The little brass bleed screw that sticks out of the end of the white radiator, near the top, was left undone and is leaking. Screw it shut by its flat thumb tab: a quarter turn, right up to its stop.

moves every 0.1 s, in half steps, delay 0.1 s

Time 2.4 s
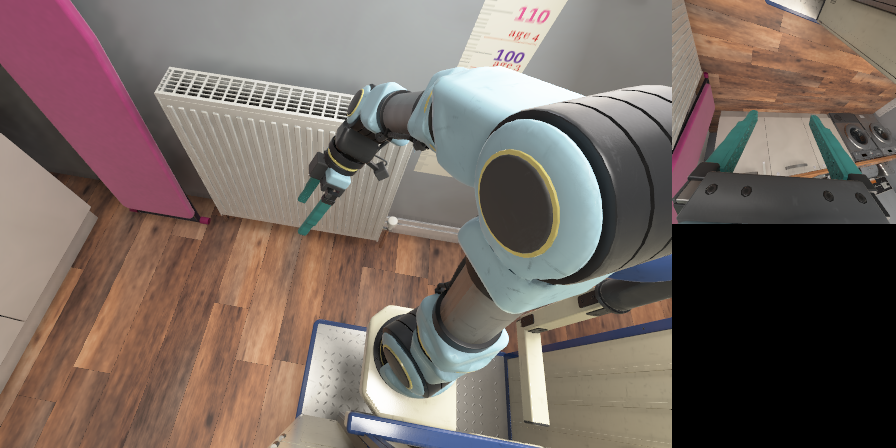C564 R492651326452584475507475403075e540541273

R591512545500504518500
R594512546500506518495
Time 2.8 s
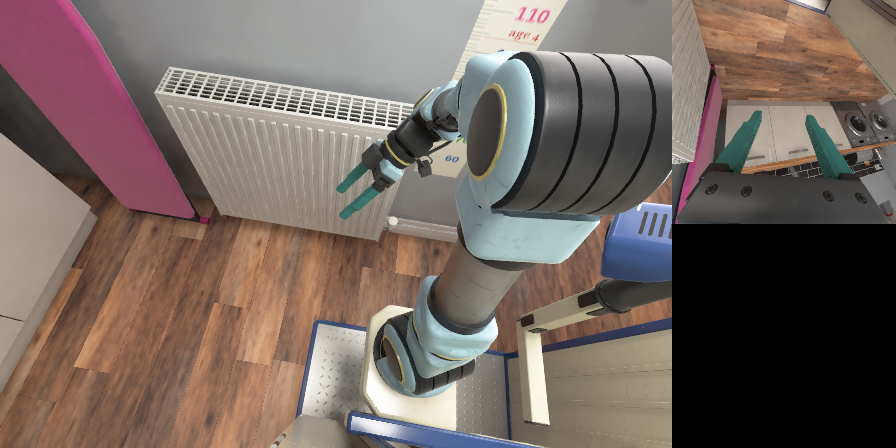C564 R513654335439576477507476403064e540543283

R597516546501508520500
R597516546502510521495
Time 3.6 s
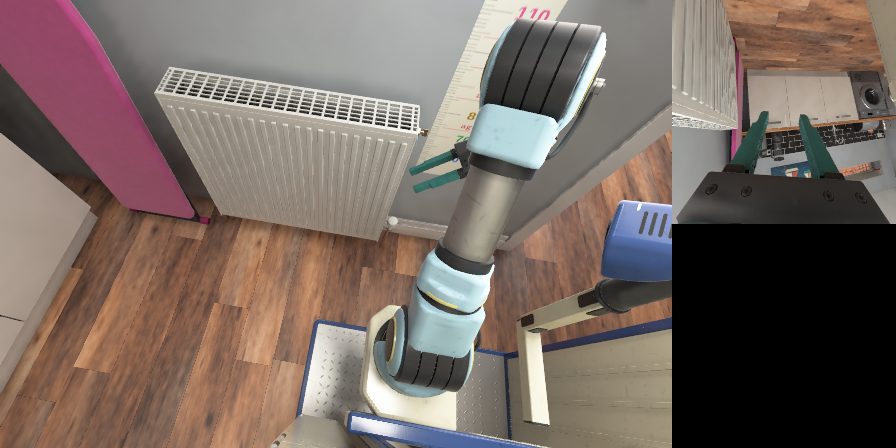C564 R554662356415552489501481402044e558561322

R583530567507512526500e612576541
R575530574509512527494e626578520
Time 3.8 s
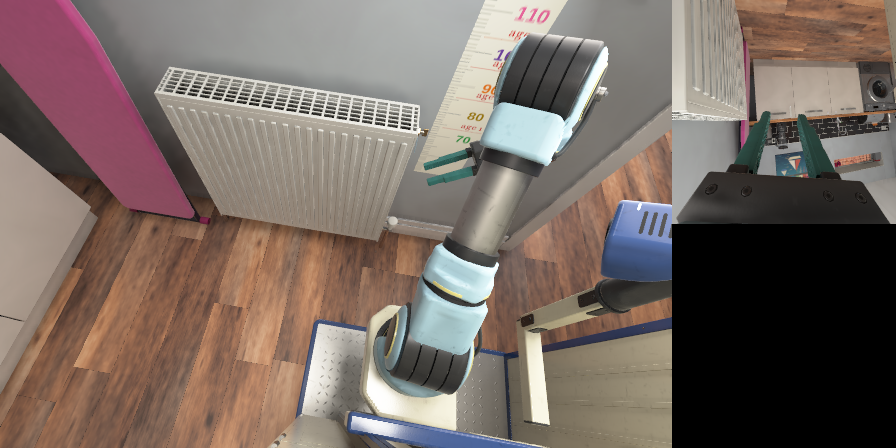C564 R563665363410543494499484401039e568570329

R566530583510514528500e615588517
R556530590512516527500
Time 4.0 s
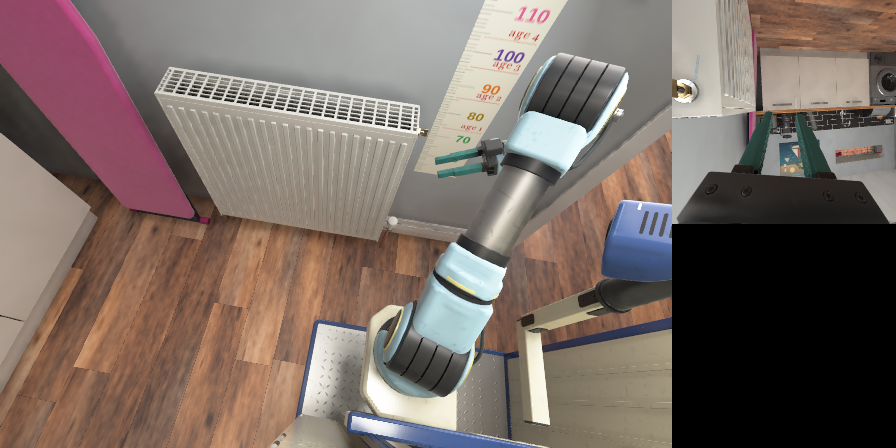C564 R571669371406534499497487401033e581578331

R542530593512514527500
R530530592512514527500
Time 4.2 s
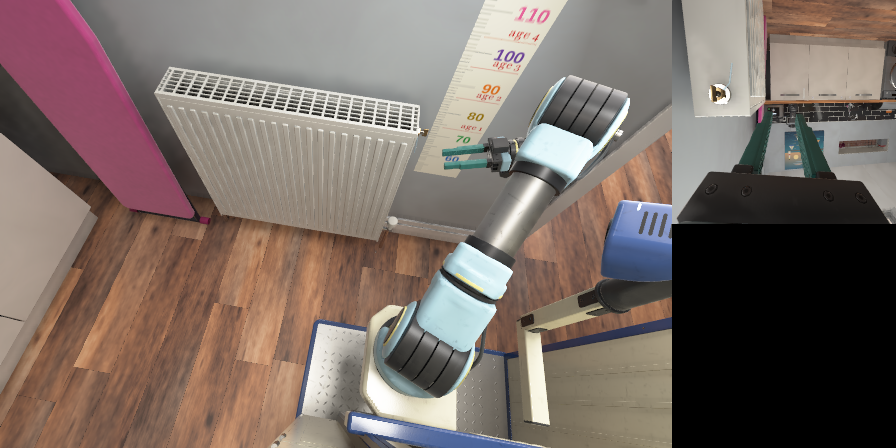C564 R577672380403524505493491401033e591589334

R520526585510512524500
R510520574510510519500
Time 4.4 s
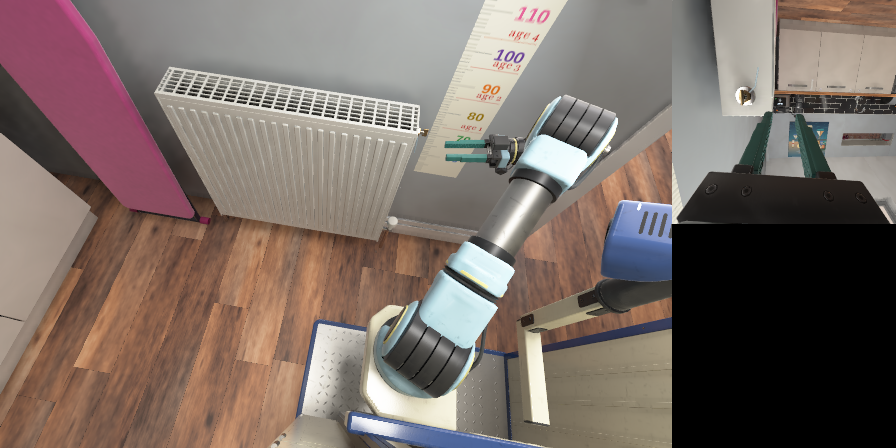C564 R580676390402514510489494401033e597600337

R503514562508510516500
R501512549507508514500
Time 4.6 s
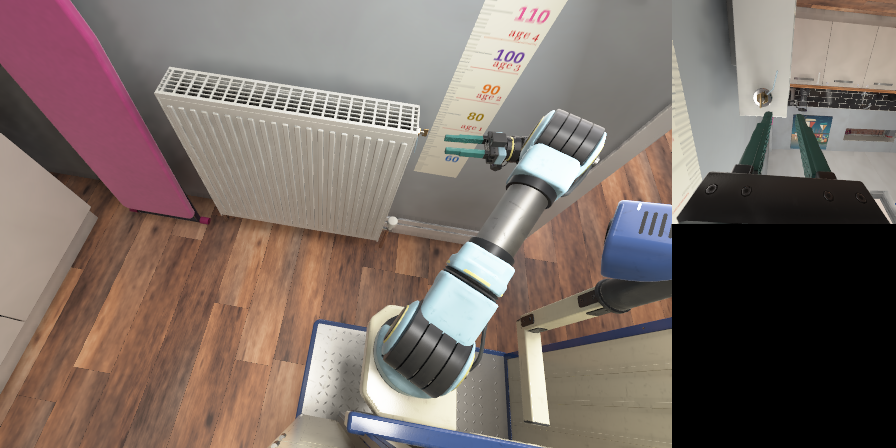C564 R581678397401507513487497401033e601609339

R498506535506506511500
R496502522503504505500
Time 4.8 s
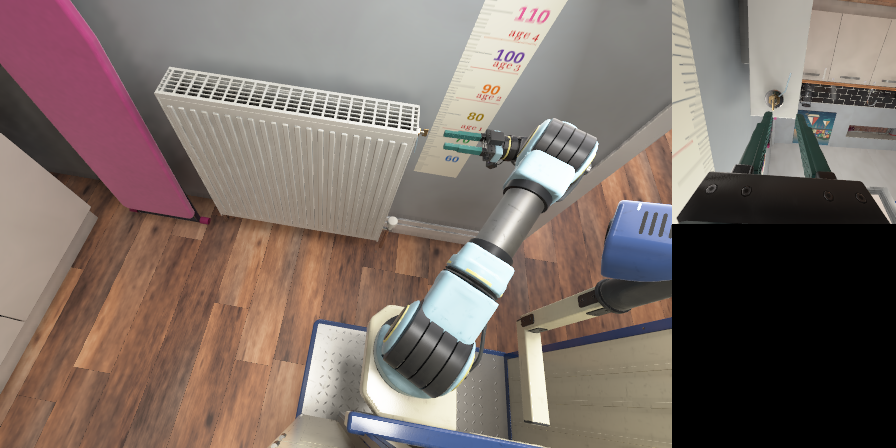C564 R582679402401502515485499401033e602616340

R499500512
R498500505501502502500
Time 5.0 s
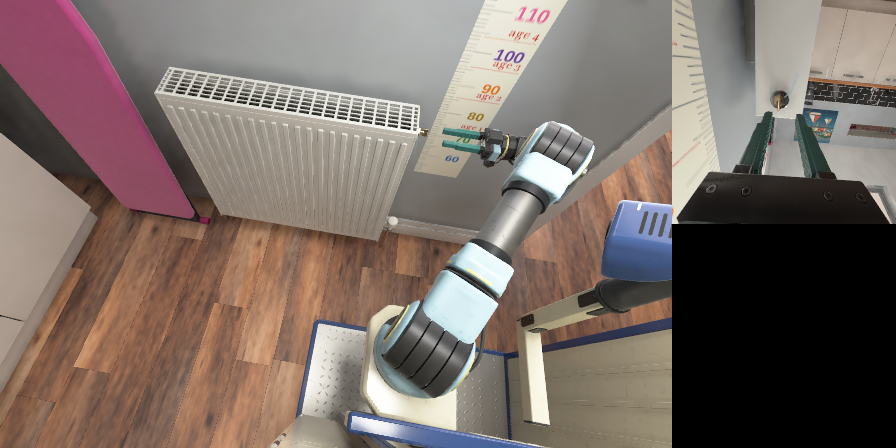C564 R581679404401501517483500401033e603618340

hold
R499498498
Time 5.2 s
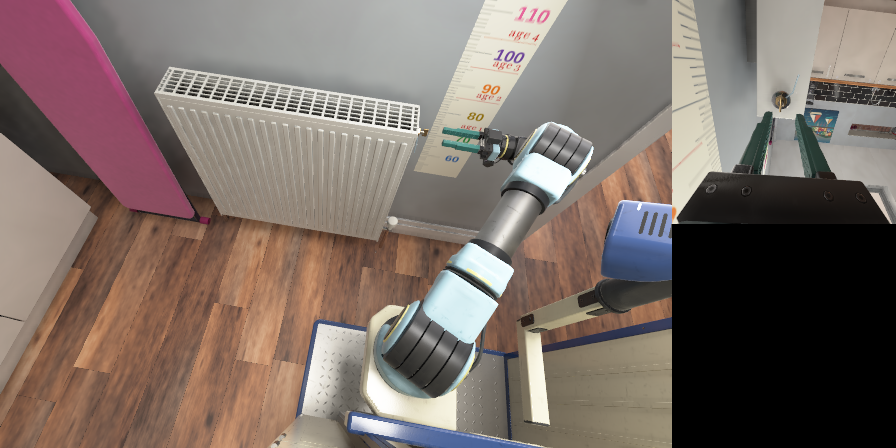C564 R581680404401500517483500401033e603619341

hold
R499498498500500500494
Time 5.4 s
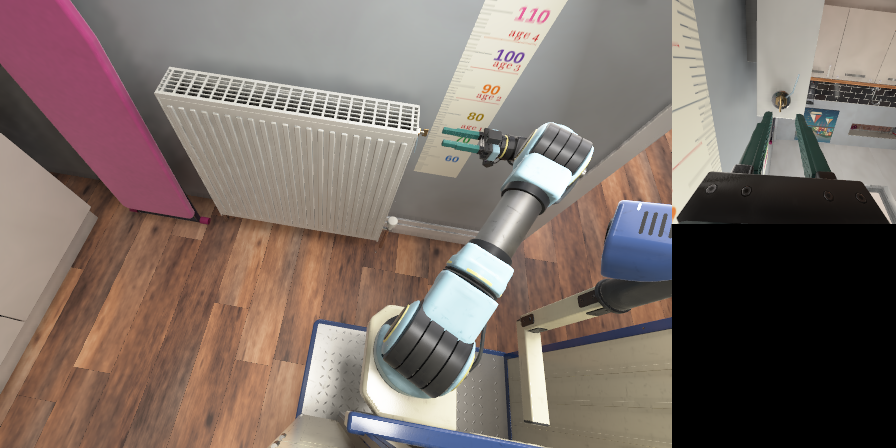C564 R581679404402500517483500402033e603619341

R495500503
R486502507499498498493
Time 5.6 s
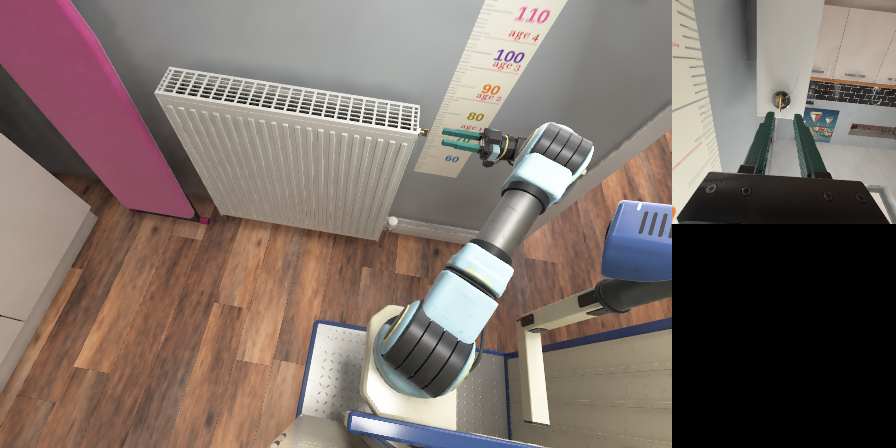C564 R581679404402500517483500402027e603619340

R473504509e481498512
R465504511499500498495e475490513
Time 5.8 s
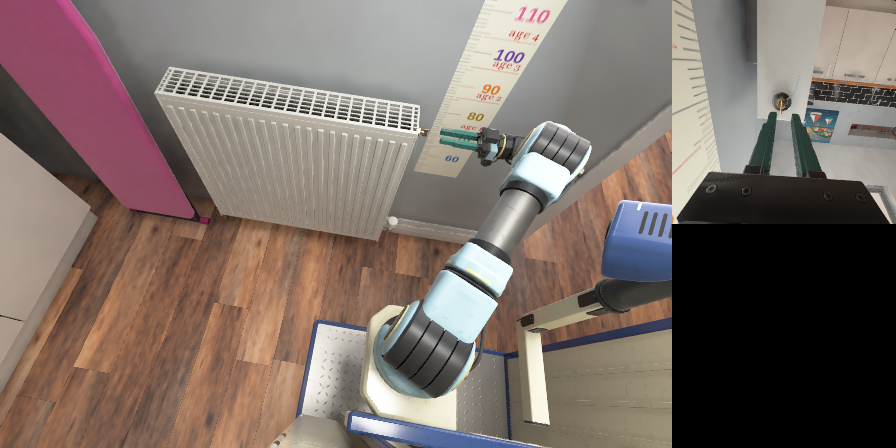C564 R579680405401501516484499401021e602619341

R463502511499500498500
R463500508
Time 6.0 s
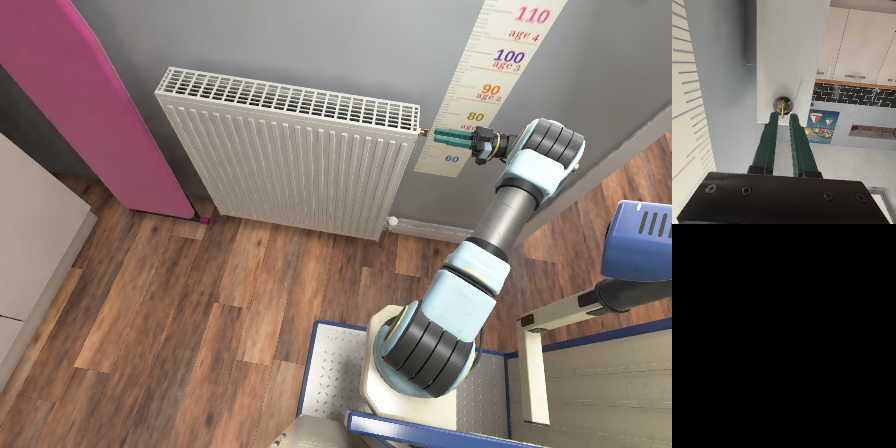C564 R575681407401501517483499401016e600618343

R471500506
R481500503
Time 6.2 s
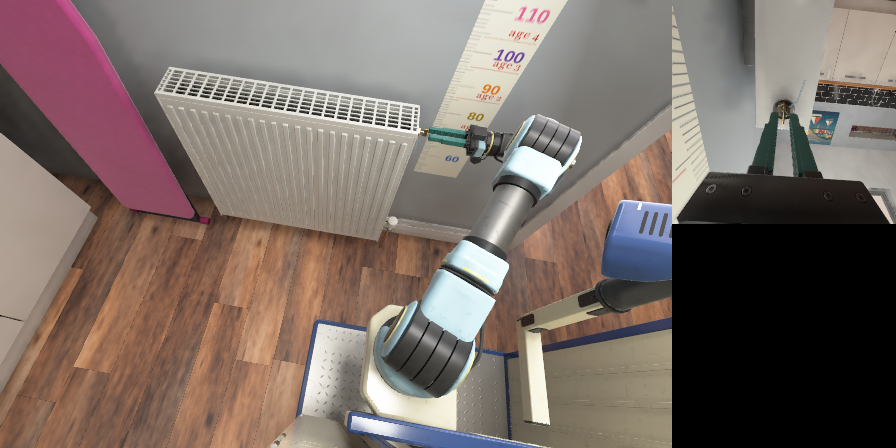C564 R572681407401501516484499401016e598617344

R489498501
hold
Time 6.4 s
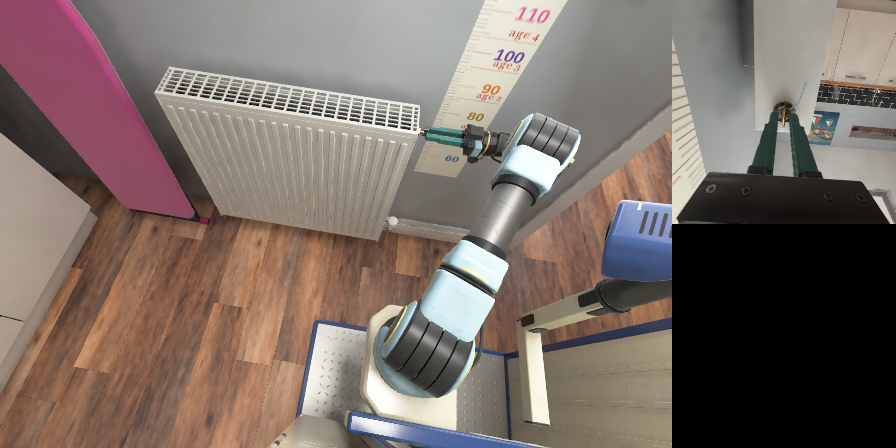C564 R570681408401501516484499401016e597617344

hold
R499498498500500500484
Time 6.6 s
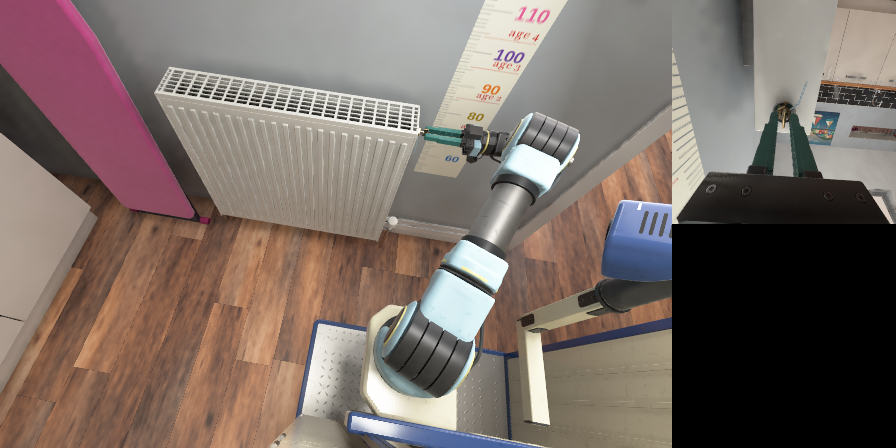C564 R570681408401501516484499401016e597616344

hold
hold
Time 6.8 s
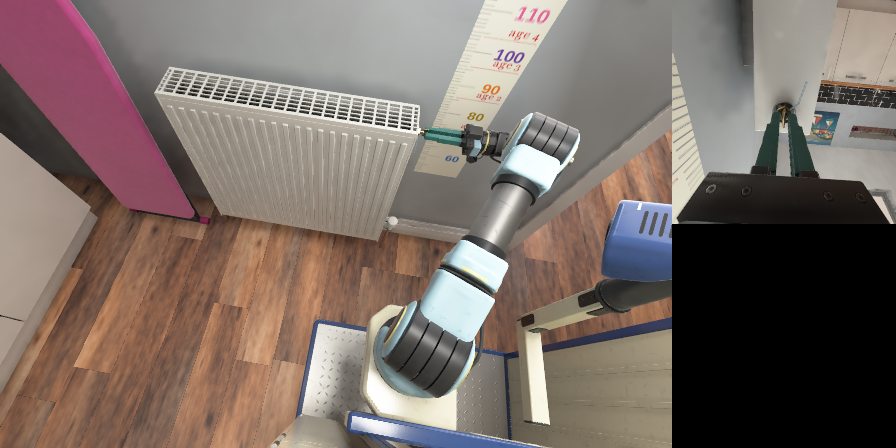C564 R570681408401501516484499401007e597616344

hold
hold
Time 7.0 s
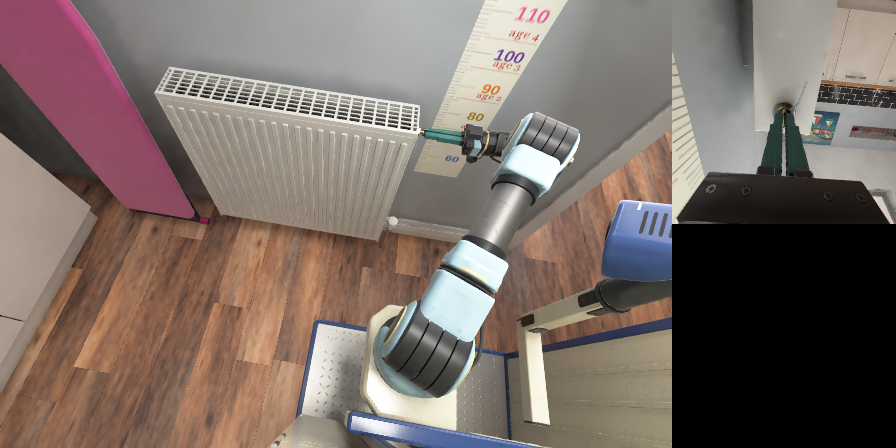C564 R570681408401501516484499401004e597616344

hold
hold
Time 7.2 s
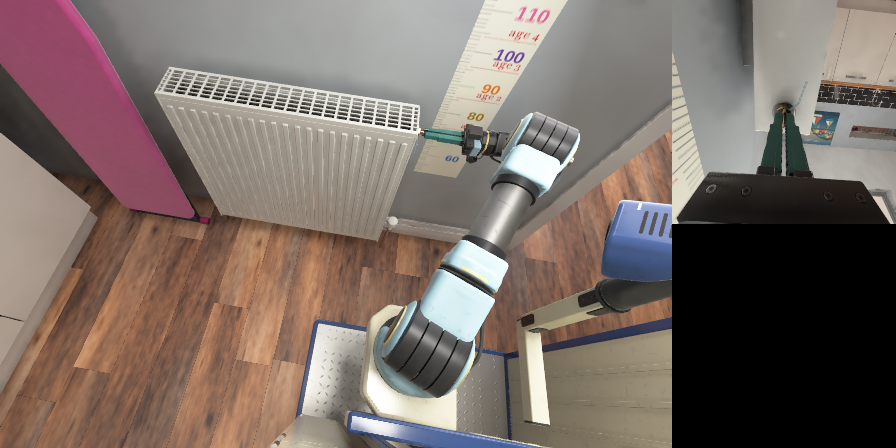C564 R570681408401501516484499401004e597616344

hold
hold
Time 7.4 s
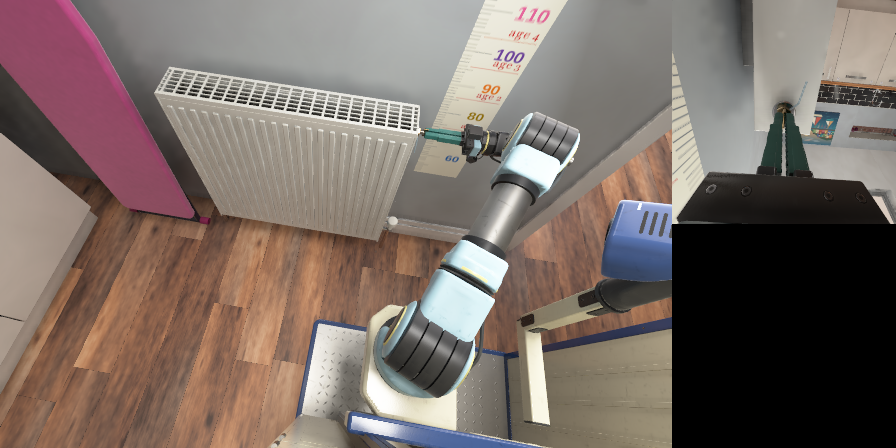C564 R570681408401501516484499401004e597616344

R501496497
hold
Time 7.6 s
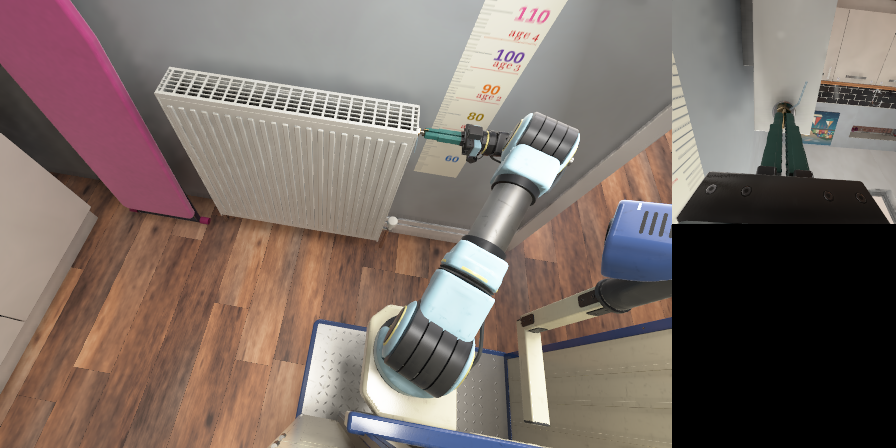C564 R570681408401501516484499401004e597616344

hold
R501496497485500501500
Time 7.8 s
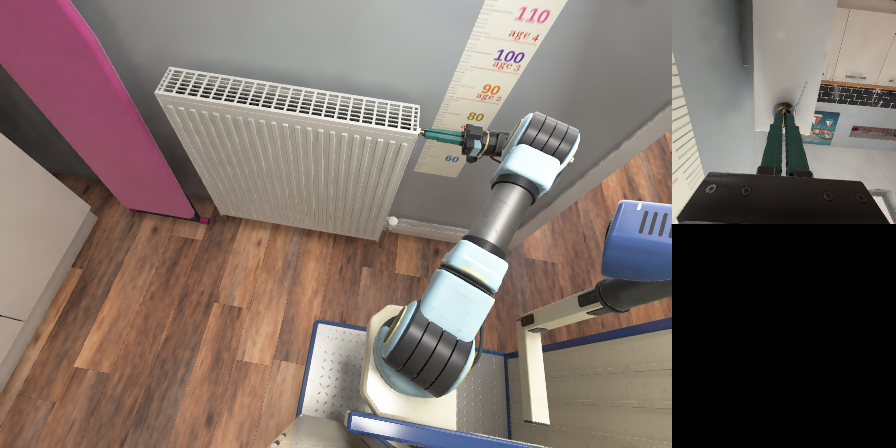C564 R570681408401501516484499401004e597616344

R501496497469500505500
R501496497447500507500
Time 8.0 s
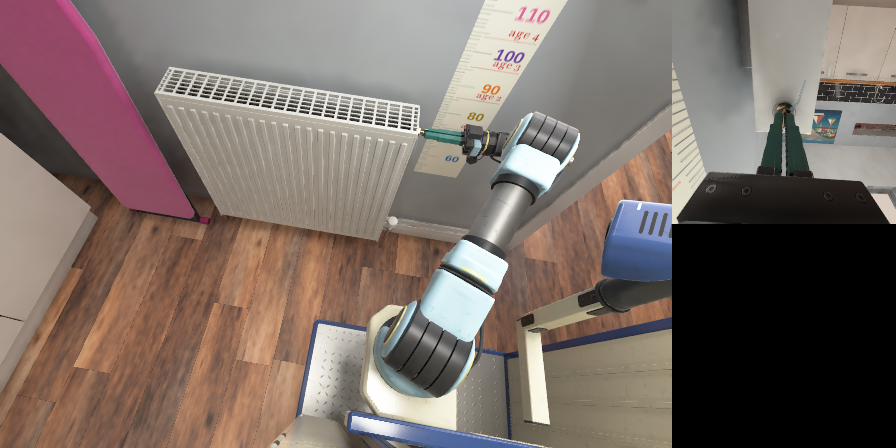C564 R570681408401502516484492402004e597616344

R501496497430500509500
R501496497416500512500e486498507
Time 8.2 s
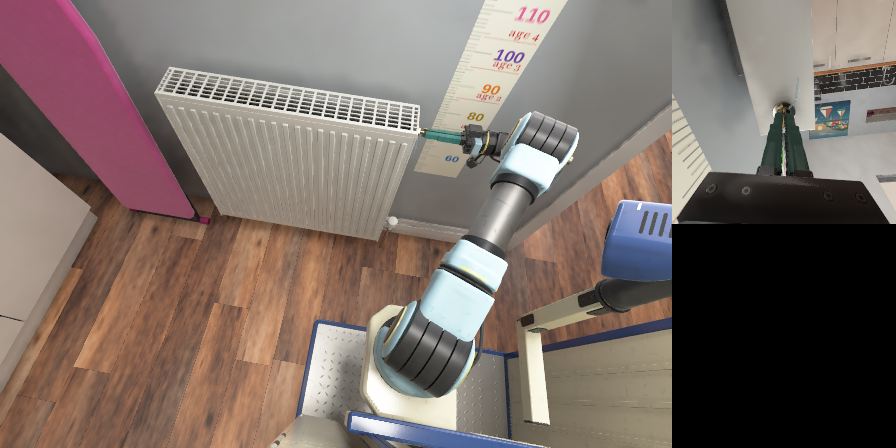C564 R570681408401502516484470406004e596616344

R501496497408500514500
R501496497408500514500
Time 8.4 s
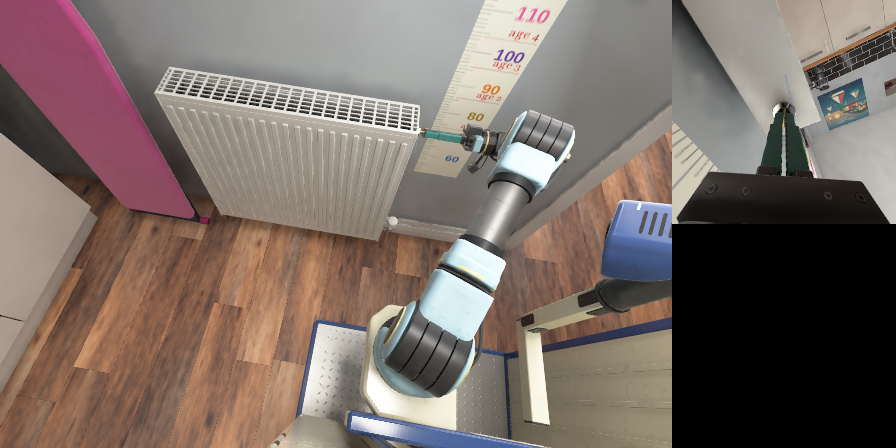C564 R570681408401502516486441420004e595616345

R501496497410500513500e508496494
R501496497419500513500
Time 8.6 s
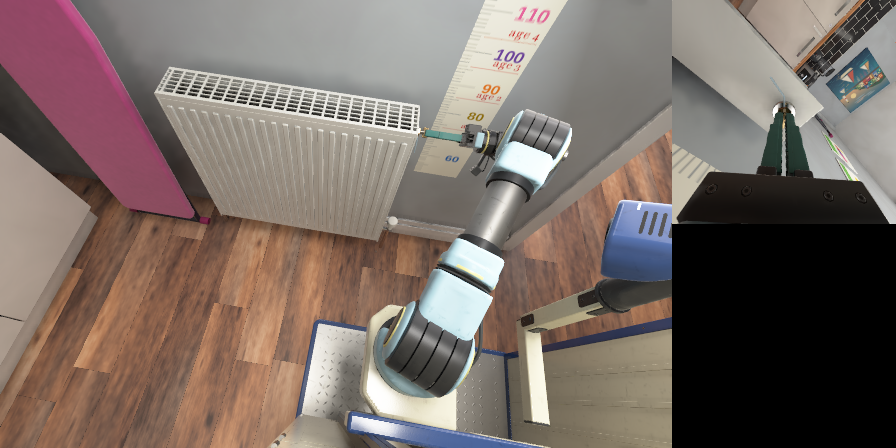C564 R570681408401502516489418444004e594616346

R501496497427500511500
R501496497441500508500
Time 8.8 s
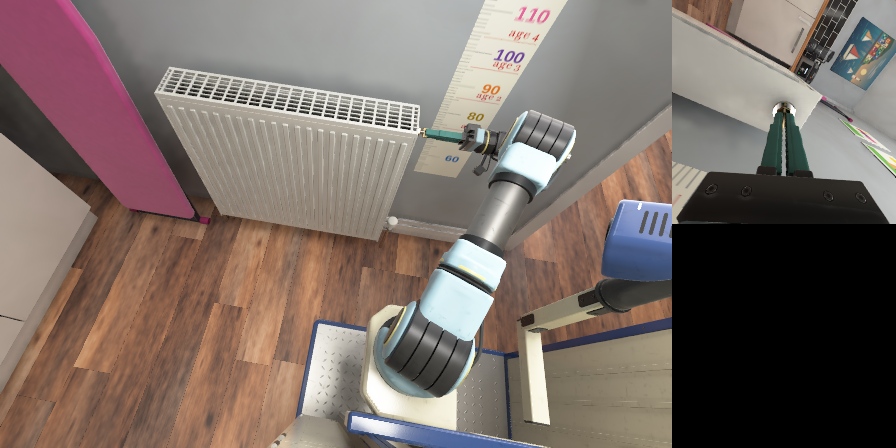C564 R570681408401502516494405471004e595616345

R501496497452502507500
R501496497464502505500
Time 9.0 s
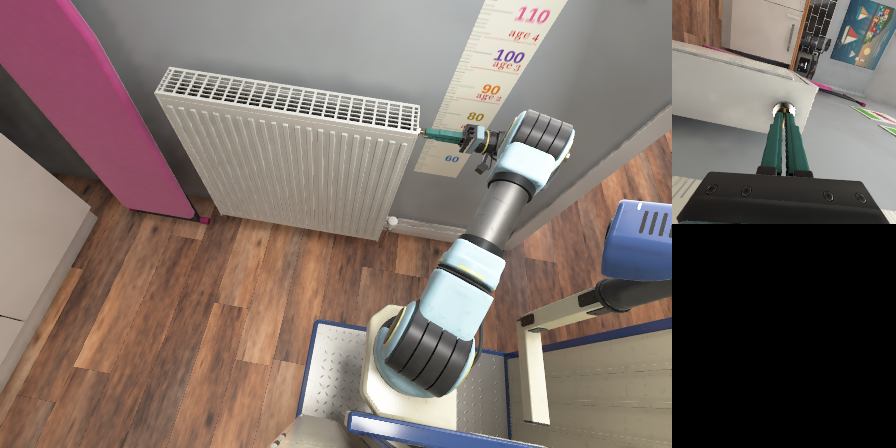C564 R570681408401502516497400491004e595616345

R501496497477500503500
R501496497488500502500
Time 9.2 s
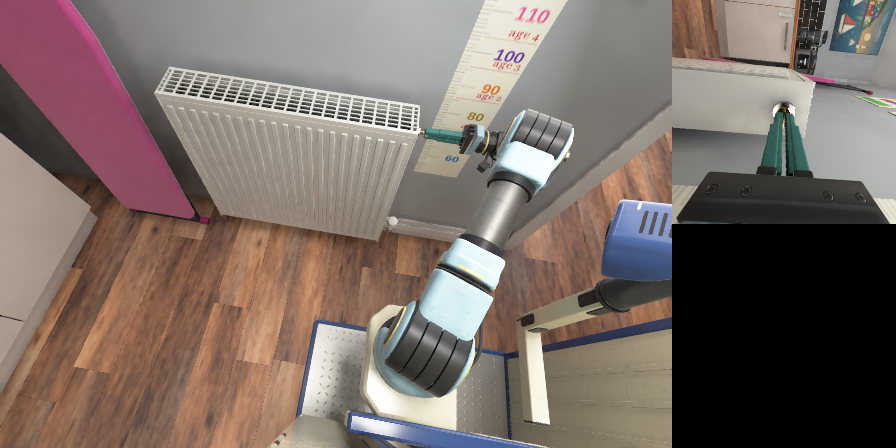C564 R570681408401502516498400503004e594616345

hold
hold
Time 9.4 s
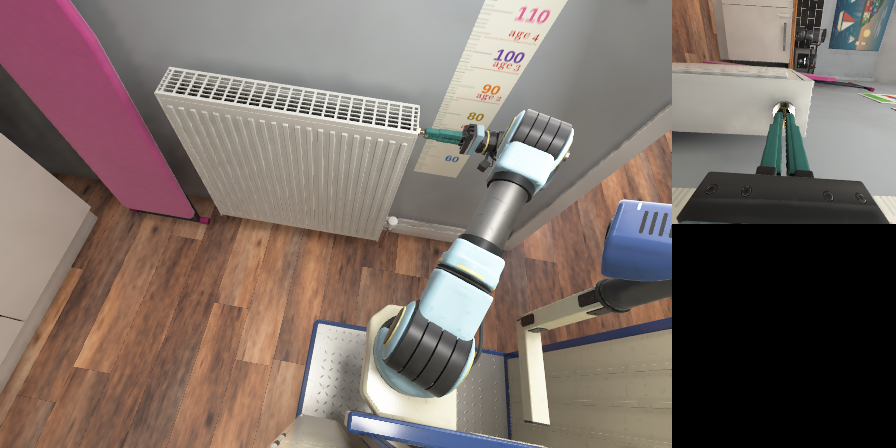C564 R570681408401502516499400505004e594616346

R501496497498500501517
hold
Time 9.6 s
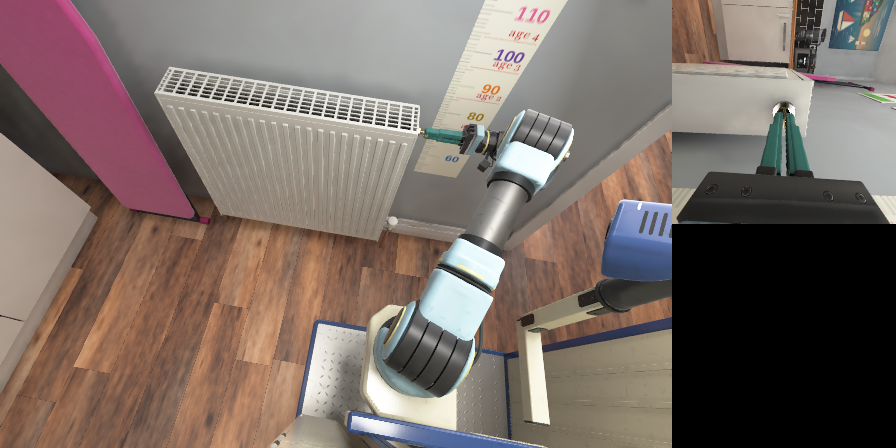C564 R570681408401502516499400505004e594616346

hold
hold
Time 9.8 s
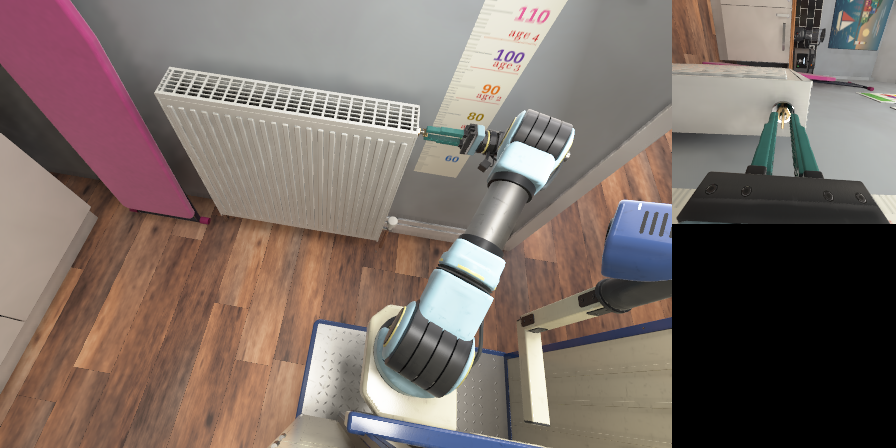C564 R570680407401502516499400506021e594616345

R500500500500500500514
R512500498
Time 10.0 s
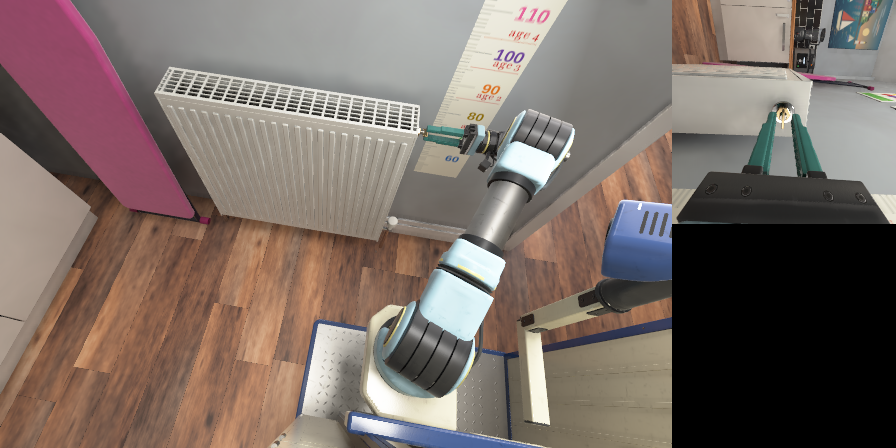C564 R570680407401502516499400506026e594616345

R529498494500500500520
R545498487
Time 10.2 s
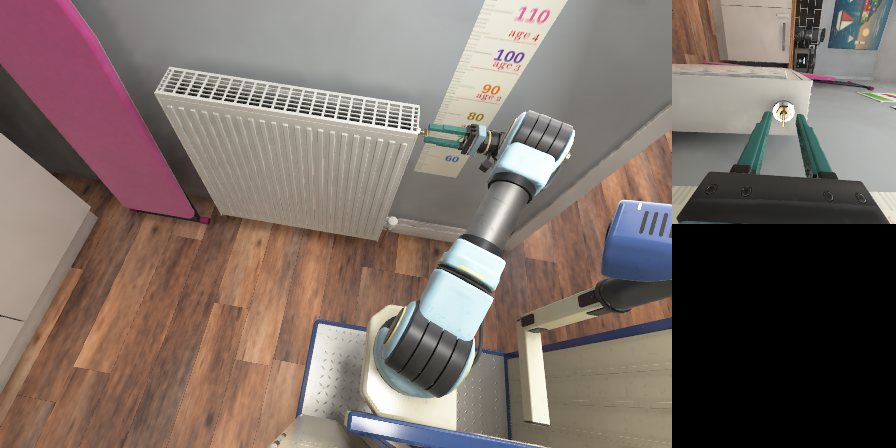C564 R572680407401502516499400506040e595616345

R559500483500498500518
R568502478499496498500
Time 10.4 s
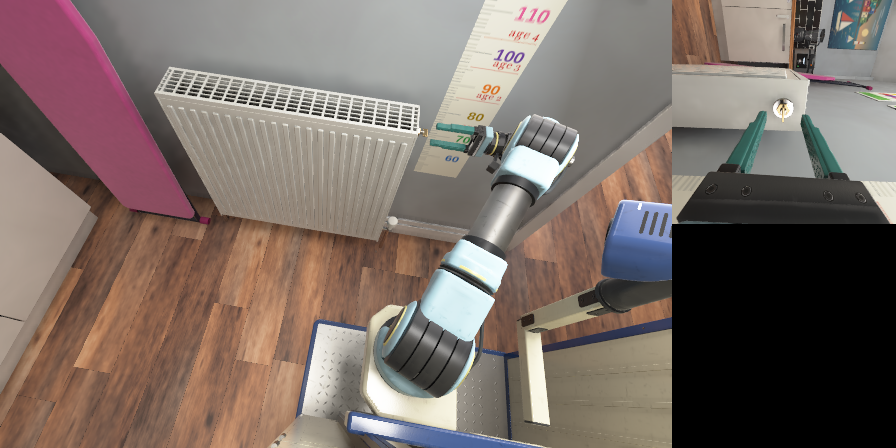C564 R577680406401502516499400506055e597618344

R567504476499496498511
R556502477500496500500
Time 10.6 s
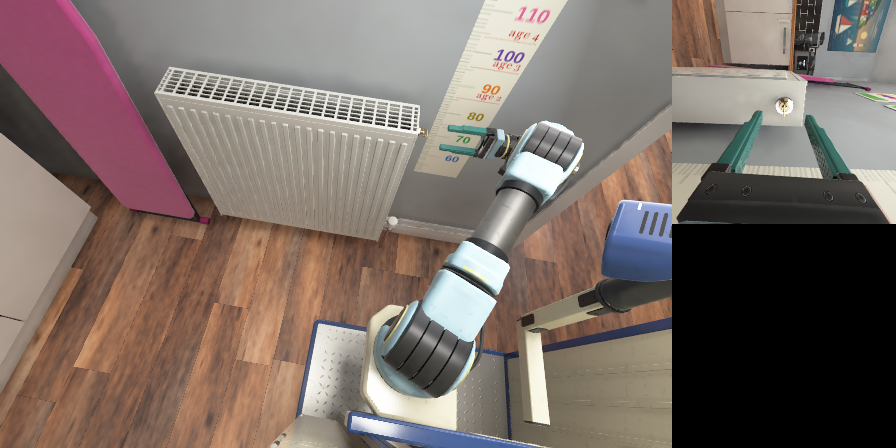C564 R584681403401502514498400507067e601621343

R542502480500496500500
R523500488500496500500
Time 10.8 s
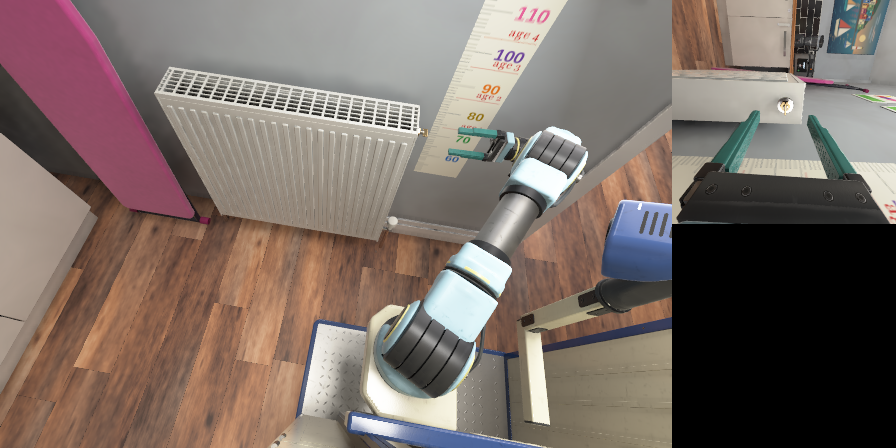C564 R590681401401502513498400507070e604624341

R513500491
hold
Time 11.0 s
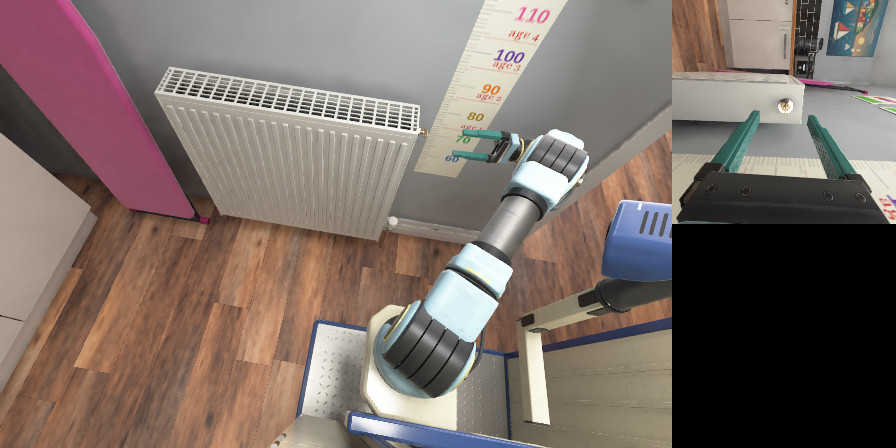C564 R592681400401502512498400507070e606625340

hold
hold
